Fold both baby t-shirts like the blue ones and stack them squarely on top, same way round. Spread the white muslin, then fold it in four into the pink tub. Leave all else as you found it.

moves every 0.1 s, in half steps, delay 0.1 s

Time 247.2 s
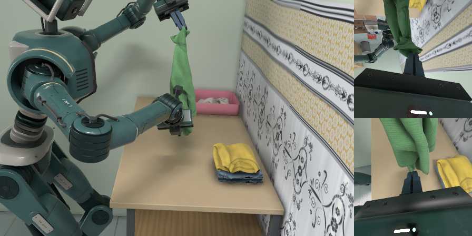C521 R506626541517563576598482493003e456590437 L507547567543560433589458519002e455551663

R500498531510498501500 L492478460492502498500
R499496529510498501500 L491480459493502500500
R499496529510498501500 L490482457493502500500
R499496529510498501500 L490486457492502498500
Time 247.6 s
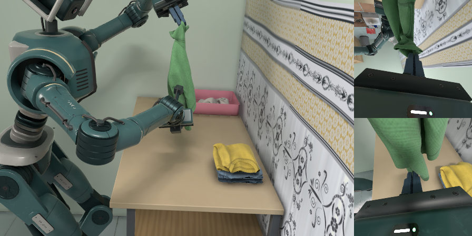C521 R506626548515557581598483493003e459593440 L505542558542556429589458520002e458548658

R500496526508500502500e512502512 L490490457492502498500e507486481
R499496514505500501500 L492496472
R500498504
L500500500498500501500
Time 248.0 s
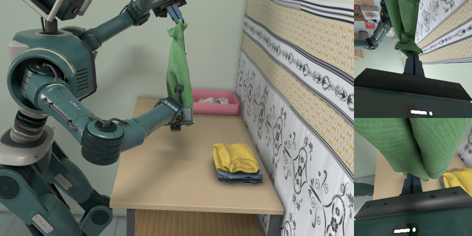C521 R506625553514553584599485493003e461594442 L504540550542552426589459521002e460546654

hold
hold
hold
hold
